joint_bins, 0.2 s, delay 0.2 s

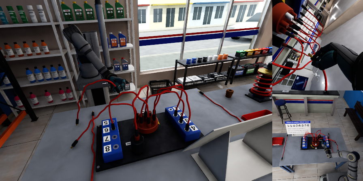R joints 12 41 39 122 -1 -73 -96, 572 183 227, 95 -30 -10, 32 90 31, 10, tips 13 28 104, 19 50 105, 3 51 105. Torso joints 571. Base. Camera 1151 152 531, -86 18 -48, 24 97 -5

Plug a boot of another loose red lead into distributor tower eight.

106 150 123 96 142 140 102 0 128 128 128 128 128 128 128 128 128 129 128 128 128
